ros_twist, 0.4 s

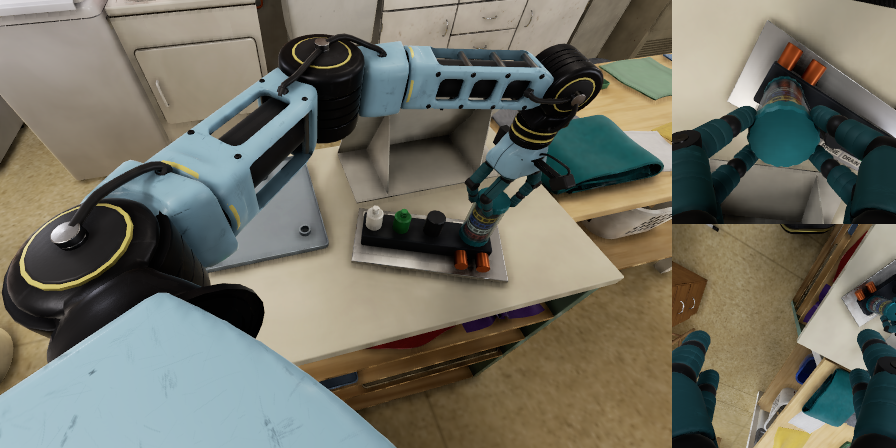R 541 -180 488, 0 0 -100, 0 100 0, 112, tips 19 -66 131, 19 66 131, -19 66 131, -19 -66 131. L 586 142 166, 0 0 -100, -93 36 0, 40, tips 20 28 130, 19 -29 131, -19 -29 131, -19 28 131. Base. Head 46 52. Camera 107 54 600, 42 44 -79, 72 -69 0

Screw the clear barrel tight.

right_twist: {linear: {x: 0.000, y: 0.000, z: 0.000}, angular: {x: 0.00, y: 0.00, z: 0.00}}
right_gripper: {position: 0.112}
right_thumb: {thumb_x: 0.000, thumb_y: 0.000, thumb_z: 0.000}
right_index: {index_x: 0.000, index_y: 0.000, index_z: 0.000}
right_middle: {middle_x: 0.000, middle_y: 0.000, middle_z: 0.000}
right_ring: {ring_x: 0.000, ring_y: 0.000, ring_z: 0.000}
left_twist: {linear: {x: 0.000, y: 0.000, z: 0.001}, angular: {x: 0.00, y: 0.00, z: -0.01}}
left_gripper: {position: 0.038}
left_thumb: {thumb_x: 0.002, thumb_y: 0.052, thumb_z: 0.016}
left_index: {index_x: 0.000, index_y: -0.087, index_z: 0.034}
left_middle: {middle_x: 0.000, middle_y: -0.087, middle_z: 0.032}
left_ring: {ring_x: 0.000, ring_y: 0.086, ring_z: 0.034}
cmd_vel: {linear: {x: 0.000, y: 0.000}, angular: {z: 0.000}}
head: {pan: 0.00, tilt: 0.00}
